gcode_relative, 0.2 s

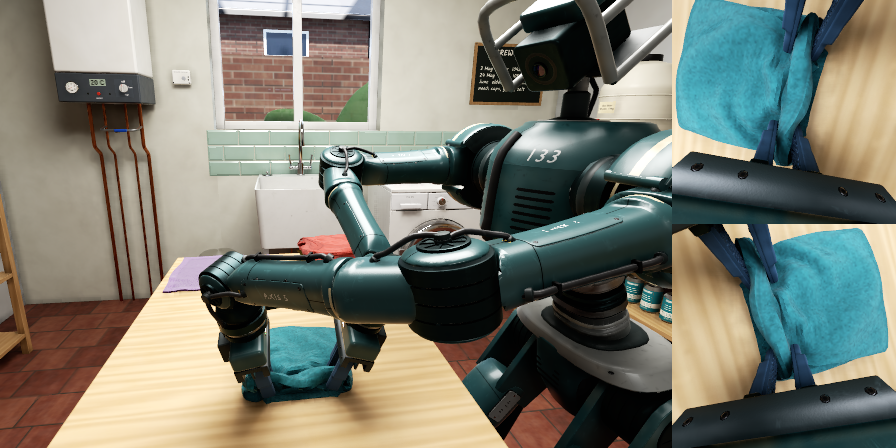R 416 10 820, 31 -23 -92, -8 -97 21, 20. L 523 9 820, -22 -22 -95, 3 97 -23, 20. Base. Camera 526 572 1230, -19 -95 -26, -98 19 1

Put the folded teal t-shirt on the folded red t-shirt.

T1 G91 G1 X-0.6 Y-2.9 Z0.2 A-2.5 B-0.2 C-0.4 S20.1
T2 G91 G1 X0.0 Y-2.9 Z0.1 A-3.0 B0.1 C0.0 S19.3
